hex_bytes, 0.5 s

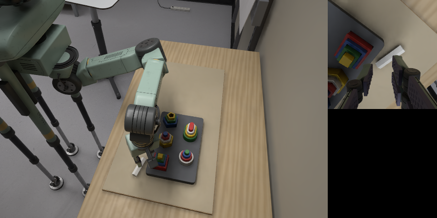R -65 704 352, -5 99 10, -91 0 -42, 28. Base. Camera 820, 0 79 62, 100 0 0

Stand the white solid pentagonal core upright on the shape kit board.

80090E8D18D4757E0CC39800800800
